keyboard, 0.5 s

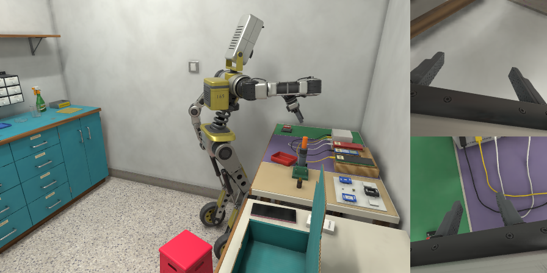R 591 474 1546, 49 85 -18, -36 1 -93, 57. L 163 871 1881, 83 51 22, -54 64 55, 110. Base. Camera 1412, 0 35 94, 100 0 0

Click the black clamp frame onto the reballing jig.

R> d16 r13 s117
